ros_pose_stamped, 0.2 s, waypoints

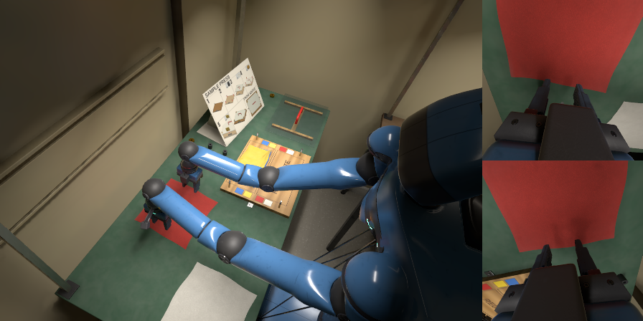R 704 -104 42, 0 0 -100, 100 -7 0, 48. L 718 95 41, 0 0 -100, -100 8 0, 48. Base. Camera 306 514 1069, 19 -63 -75, -92 -39 9
right_pose: {position: {x: 0.7035, y: -0.1041, z: 0.0425}, orientation: {x: -0.732, y: -0.681, z: -0.001, w: 0.001}}
right_gripper: {position: 0.0478}
left_pose: {position: {x: 0.7181, y: 0.0954, z: 0.0409}, orientation: {x: -0.680, y: 0.733, z: 0.000, w: 0.002}}
left_gripper: {position: 0.0480}
base: {forward: 0.0000, left: 0.0000, turn_left: 0.000}

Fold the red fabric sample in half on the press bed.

right_pose: {position: {x: 0.7051, y: -0.1078, z: 0.0025}, orientation: {x: -0.732, y: -0.681, z: -0.001, w: 0.001}}
left_pose: {position: {x: 0.7197, y: 0.0917, z: 0.0029}, orientation: {x: -0.680, y: 0.733, z: -0.006, w: 0.007}}
base: {forward: 0.0002, left: 0.0003, turn_left: 0.000}
